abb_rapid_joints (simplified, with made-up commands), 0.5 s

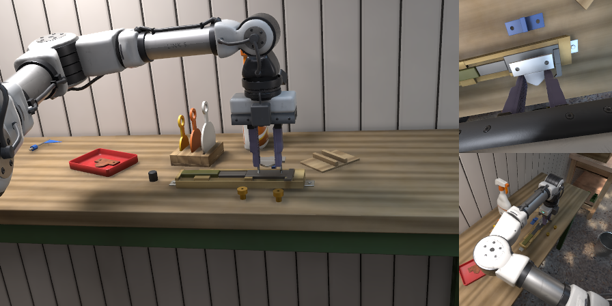R joints -71 97 85 106 -98 -93 88, 705 146 60, 0 0 -100, 83 -55 0, 29. Torso joints 528. Base. Camera 342 -650 401, 32 88 -35, 92 -37 -9
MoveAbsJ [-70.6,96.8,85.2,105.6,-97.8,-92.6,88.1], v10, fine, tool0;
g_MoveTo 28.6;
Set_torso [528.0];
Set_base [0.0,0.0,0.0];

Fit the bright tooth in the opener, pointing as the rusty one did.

MoveAbsJ [-70.7,95.4,86.6,105.9,-96.0,-91.7,88.5], v40, fine, tool0;
g_MoveTo 20.4;
Set_base [-0.2,0.1,0.0];
